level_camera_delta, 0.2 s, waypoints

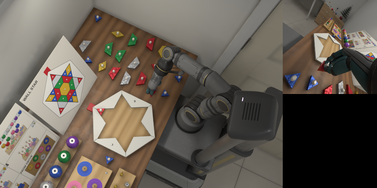R 199 1380 550, 0 100 -2, -63 -1 -77, 2, tips 12 33 104, 21 50 105, 5 45 105. Base. Camera 1461, 10 93 36, 99 -11 0

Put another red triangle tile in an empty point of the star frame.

R475505449498469500498t501509497i498492497m500498499
